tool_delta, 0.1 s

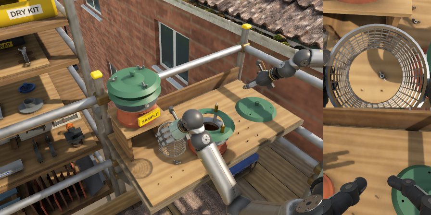R 432 779 1123, -48 70 52, 74 0 67, 27, tips 0 -23 145, 23 103 129, 0 22 147, -23 102 129. L 22 803 795, -29 81 51, 87 0 50, 120, tips 0 71 145, 23 -67 147, 0 -67 146, -23 -64 147. Base. Camera 1052, -2 63 77, 100 4 0

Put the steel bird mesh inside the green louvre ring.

R500500500500500500501t500499500i500501499m500500500r500501500 L514534463502500497485t500490503i500505502m500506502r500505501 B500500500
